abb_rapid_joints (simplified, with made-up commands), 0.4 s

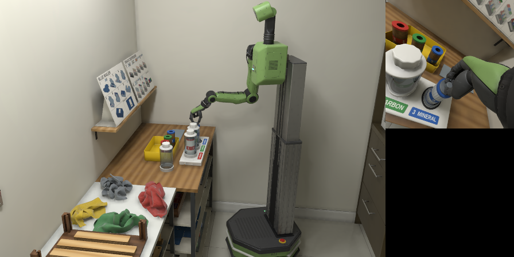R joints -7 17 106 -65 29, 447 -281 173, 1 0 -100, 93 -37 1, 10, tips 14 34 123, 24 58 125, 6 59 125, -10 43 56. Torso joints 939. Base. Camera 838 2260 1141, -13 -92 -37, -99 15 -1
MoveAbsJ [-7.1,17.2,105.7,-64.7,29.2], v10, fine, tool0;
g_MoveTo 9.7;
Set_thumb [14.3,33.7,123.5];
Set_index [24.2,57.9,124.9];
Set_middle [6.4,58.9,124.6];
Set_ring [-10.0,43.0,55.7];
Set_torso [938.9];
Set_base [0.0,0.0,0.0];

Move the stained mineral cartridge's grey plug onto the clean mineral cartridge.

MoveAbsJ [-7.2,17.5,105.0,-64.2,29.6], v10, fine, tool0;
g_MoveTo 0.0;
Set_thumb [14.8,38.4,122.5];
Set_index [23.7,55.5,124.4];
Set_middle [6.4,56.5,124.2];
Set_ring [-9.9,42.2,56.2];
